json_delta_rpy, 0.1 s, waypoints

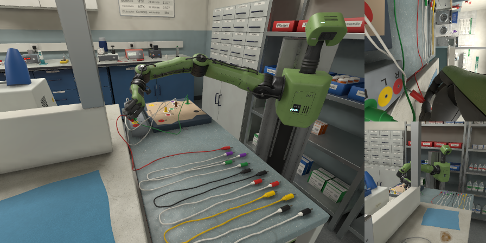R 528 -671 93, 66 -40 -63, 51 86 -2, 0, tips 18 41 105, 19 57 107, 7 45 63, -11 43 56. Base. Camera 1058 -207 411, -83 -34 -45, -38 93 1

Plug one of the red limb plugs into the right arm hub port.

{"arm": {"position": {"x": -1.0, "y": -0.7, "z": -15.2}, "rotation": {"roll": 0.1, "pitch": -0.1, "yaw": -0.1}, "thumb": {"thumb_x": 2.0, "thumb_y": 11.9, "thumb_z": -7.2}, "index": {"index_x": 2.4, "index_y": -11.8, "index_z": -7.2}, "middle": {"middle_x": 0.0, "middle_y": 0.0, "middle_z": 0.8}, "ring": {"ring_x": 0.0, "ring_y": 0.0, "ring_z": -0.1}}}
